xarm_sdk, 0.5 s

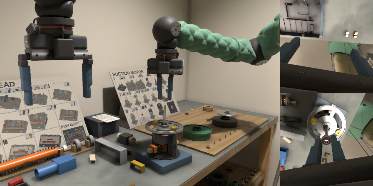R 531 34 1050, 0 0 -100, -79 -62 0, 21. L 456 407 1107, 0 0 -100, 0 -100 0, 110. Base. Camera -29 580 1204, 77 -61 -18, -62 -79 1
right.set_servo_cartesian([530.7, 34.4, 1050.2, 179.8, 0.0, -51.8])
right.set_gripper_position(159)
left.set_servo_cartesian([456.4, 407.2, 1106.5, 180.0, 0.1, 0.0])
left.set_gripper_position(850)
base.move(0.0, 0.0, 0.0)

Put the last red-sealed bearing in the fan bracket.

right.set_servo_cartesian([530.7, 34.4, 1021.3, 179.8, 0.0, -51.8])
right.set_gripper_position(1)
left.set_servo_cartesian([456.5, 407.2, 1106.5, 180.0, 0.1, 0.0])
base.move(0.0, -0.1, 0.0)
